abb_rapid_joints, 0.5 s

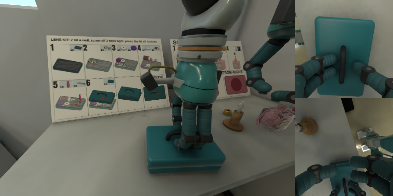R joints 46 69 -10 144 97 -115 -87, 286 -261 148, -3 1 -100, -95 29 4, 17, tips 0 -17 130, 12 16 131, -12 16 131. L joints 148 3 -123 95 -40 37 72, 328 -130 58, 1 1 -100, 98 -20 1, 24, tips 0 22 144, 12 -20 145, -12 -20 145. Torso joints 446. Base. Head -14 26. Camera 194 -22 218, 87 -22 -43, -25 -97 0
T_ROB_R: MoveAbsJ [46.4,69.3,-9.9,143.9,97.0,-114.6,-86.8], vmax, fine, tool0;
T_ROB_R: g_MoveTo 16.7;
T_ROB_R: Set_thumb [0.0,-17.5,129.6];
T_ROB_R: Set_index [11.5,16.3,131.2];
T_ROB_R: Set_middle [-11.5,16.4,130.6];
T_ROB_L: MoveAbsJ [148.1,2.8,-123.4,95.4,-40.2,36.5,72.0], vmax, fine, tool0;
T_ROB_L: g_MoveTo 24.4;
T_ROB_L: Set_thumb [0.0,21.9,144.0];
T_ROB_L: Set_index [11.5,-19.5,145.1];
T_ROB_L: Set_middle [-11.5,-19.7,144.9];
Set_torso [445.7];
Set_base [0.0,0.0,0.0];
Set_head [-14.2,25.8];

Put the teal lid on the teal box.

T_ROB_R: MoveAbsJ [46.5,69.4,-9.8,144.0,97.1,-114.6,-86.6], vmax, fine, tool0;
T_ROB_R: g_MoveTo 17.1;
T_ROB_R: Set_thumb [0.0,-17.4,129.6];
T_ROB_R: Set_index [11.5,16.5,131.1];
T_ROB_R: Set_middle [-11.5,15.6,130.6];
T_ROB_L: MoveAbsJ [149.7,4.7,-122.1,96.6,-39.4,38.3,71.6], vmax, fine, tool0;
T_ROB_L: g_MoveTo 19.7;
T_ROB_L: Set_thumb [0.0,16.0,143.1];
T_ROB_L: Set_index [11.5,-15.9,144.9];
T_ROB_L: Set_middle [-11.5,-16.0,144.8];
Set_head [-14.3,25.7];
